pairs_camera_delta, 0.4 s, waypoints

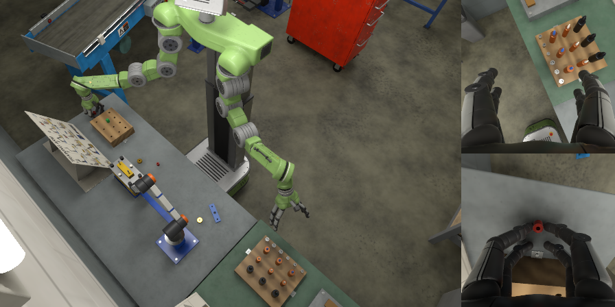R -795 -237 1835, -3 51 86, 55 -71 44, 16, tips 19 -15 147, 18 17 147, -18 17 147, -18 -17 147. L 246 274 1293, 19 83 53, -93 33 -17, 126, tips 18 74 147, 18 -74 147, -18 -74 147, -18 74 147. Base. Camera 1505, 4 -51 -86

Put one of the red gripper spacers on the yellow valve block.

R: position x=+1 y=+0 z=-1 grip=-5 thumb thumb_x=+0 thumb_y=+2 thumb_z=+0 index index_x=+0 index_y=-2 index_z=+0 middle middle_x=+0 middle_y=-8 middle_z=+0 ring ring_x=+0 ring_y=+9 ring_z=+0 | L: position x=+0 y=+1 z=+0 rotation rx=+0.3 ry=-0.2 rz=+0.0 index index_x=+0 index_y=+0 index_z=+0 middle middle_x=+0 middle_y=+0 middle_z=+0 | base forward=+0 left=+0 turn_left=+0.0
